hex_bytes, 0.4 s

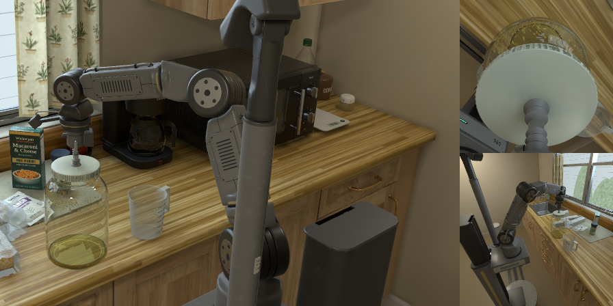R -313 717 1436, 0 100 0, -23 0 97, 40. Base. Camera 973, 3 42 91, 100 -7 0

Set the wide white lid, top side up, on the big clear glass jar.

7C67BC6187088D17FF000800800800
